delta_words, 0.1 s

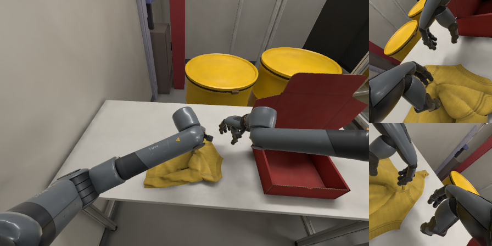R 195 563 464, 0 100 0, -43 0 90, 53, tips 16 12 124, 27 81 125, 6 82 125, -16 81 121. L 50 577 423, -7 98 -16, -44 -18 -88, 49, tips 17 -14 124, 27 -80 124, 6 -80 125, -15 -79 121. Base. Head 7 46. Camera 670, 0 72 70, 100 0 0

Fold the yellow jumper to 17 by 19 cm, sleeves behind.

R left 1 near 2 cw 3 open 5t500498500i500502500m500502500r500502500 L left 18 near 4 tipaway 1 ccw 3 open 5t500502500i500499500m500499500r500498500 B500500500
